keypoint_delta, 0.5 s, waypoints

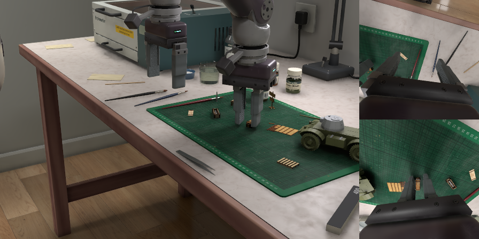R 139 350 898, 2 100 3, -88 1 47, 24. L -30 294 1005, 0 100 0, -55 0 83, 94. Camera 374, 0 37 93, 100 0 0

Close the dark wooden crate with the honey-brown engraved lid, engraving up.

R502499498 L500500500500500500500500500
